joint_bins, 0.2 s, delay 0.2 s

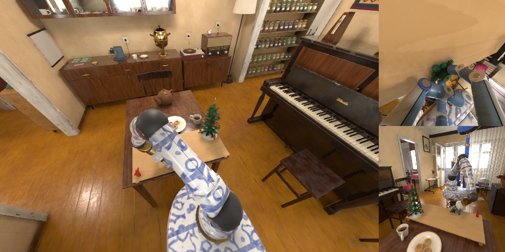R joints -32 50 0 99 -21 68 163, 396 114 54, -28 -58 -77, -34 -69 64, 30, tips 0 28 102, 18 11 147, -18 10 147. Torso joints 513. Base. Head -18 47. Camera 16 127 778, 65 -21 -73, -31 -95 0

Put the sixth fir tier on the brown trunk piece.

128 128 128 128 128 128 128 21 128 128 128 126 127 126 131 128 126 128 128 128 128 128 128
